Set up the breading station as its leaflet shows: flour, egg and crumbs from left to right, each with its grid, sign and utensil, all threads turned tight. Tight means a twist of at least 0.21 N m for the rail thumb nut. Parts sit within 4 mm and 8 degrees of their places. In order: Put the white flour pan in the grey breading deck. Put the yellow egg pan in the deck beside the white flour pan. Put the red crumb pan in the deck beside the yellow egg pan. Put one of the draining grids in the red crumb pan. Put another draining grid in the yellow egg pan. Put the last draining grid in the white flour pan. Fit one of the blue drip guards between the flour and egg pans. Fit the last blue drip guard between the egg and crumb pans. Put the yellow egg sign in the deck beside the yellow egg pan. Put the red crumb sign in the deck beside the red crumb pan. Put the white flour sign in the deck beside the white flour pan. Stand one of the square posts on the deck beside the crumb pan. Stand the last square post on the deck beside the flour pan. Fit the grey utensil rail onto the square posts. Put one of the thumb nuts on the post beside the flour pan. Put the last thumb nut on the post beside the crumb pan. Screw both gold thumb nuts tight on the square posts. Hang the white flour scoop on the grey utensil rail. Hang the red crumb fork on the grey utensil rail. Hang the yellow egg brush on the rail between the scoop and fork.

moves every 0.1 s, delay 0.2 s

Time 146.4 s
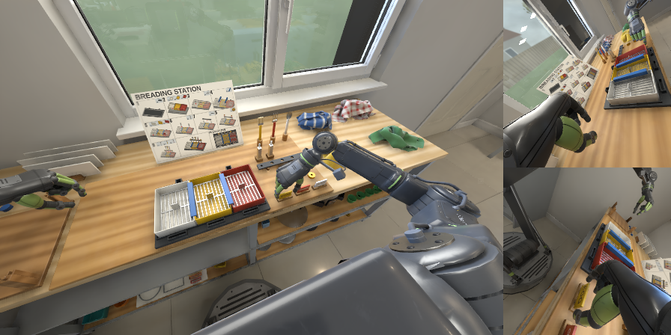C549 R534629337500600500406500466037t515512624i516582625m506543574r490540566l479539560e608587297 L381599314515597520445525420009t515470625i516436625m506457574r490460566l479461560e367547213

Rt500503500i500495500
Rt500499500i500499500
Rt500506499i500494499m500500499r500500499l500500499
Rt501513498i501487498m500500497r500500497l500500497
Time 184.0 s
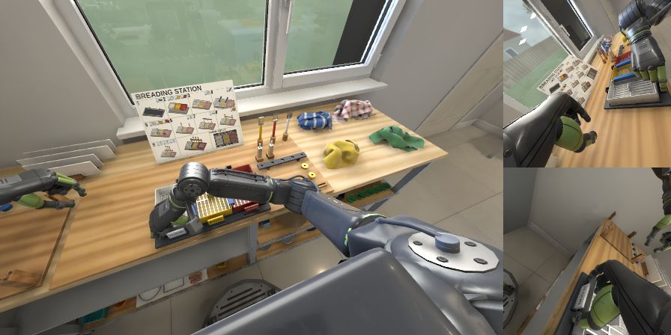C549 R444626302500600501406500467044t515506624i515587625m506544572r490540562l478540556e537602316 L382599314515597520445525420009t515470625i516436625m506457574r490460566l479461560e368547213

R501497500m500500501r500501501
R502486500500501500500r500501501
R503473502500504500500r500501501
R511465511500510500500
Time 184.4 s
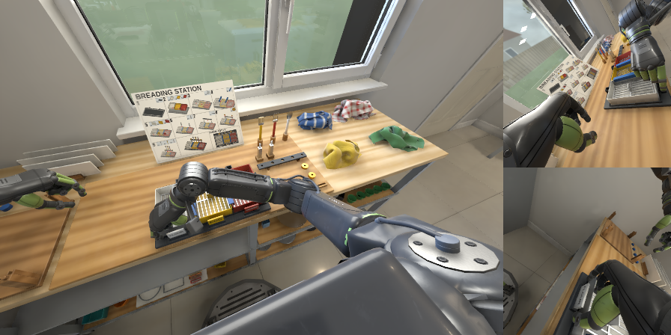C549 R444625302500600501406500467044t515506624i515587625m506544574r490540565l479539559e537602316 L382599314515597520445525420009t515470625i516436625m506457574r490460566l479461560e368547213

R521465523500515500500
R530472533500519500500
R535481539499520499500
R537488542499520499500
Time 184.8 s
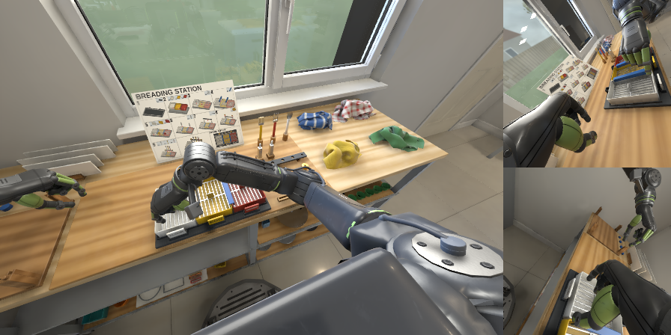C549 R450611309499600501401500484044t515506624i515587625m506544574r490540566l479539559e540597320 L382599314515597520445525420009t515470625i516436625m506457574r490460566l479461560e368547213

R538492544500520500500
R538496543500520500500
R538499543500520499500
R539500544500520499500
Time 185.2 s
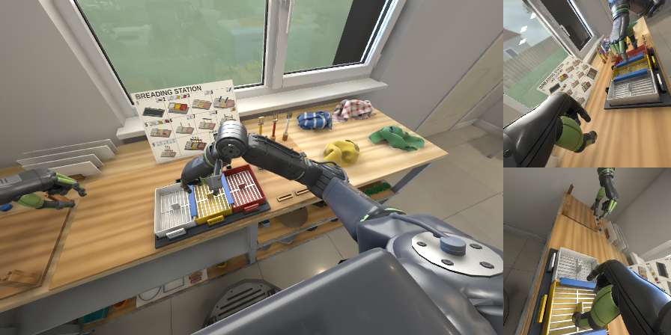C549 R466606328500600500401500515044t515506624i515587625m506544574r490540566l479539559e555595322 L382599314515597520445525420009t515470625i516436625m506457574r490460566l479461560e368547213

R539499544501520499500
R538499544501520500500
R538499545500520500500
R538499544500520500500
